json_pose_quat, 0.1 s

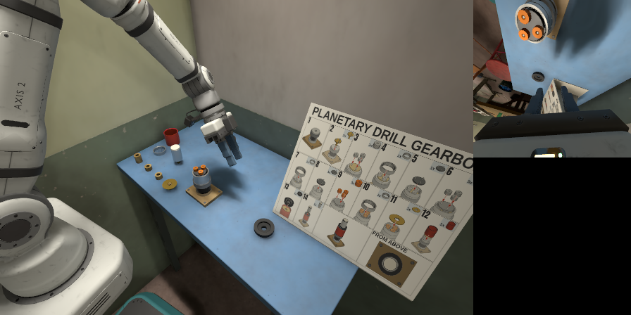R 493 -185 147, -12 -53 -84, 96 16 -24, 36. Base. Camera 35 -482 593, 66 42 -63, 51 -86 -3
{"arm": {"position": [0.493, -0.185, 0.147], "rotation": [0.124, 0.597, 0.750, -0.256], "gripper": 0.036}, "base": [0.000, 0.000, 0.000]}

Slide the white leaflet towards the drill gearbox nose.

{"arm": {"position": [0.521, -0.229, 0.156], "rotation": [0.129, 0.602, 0.718, -0.325]}}
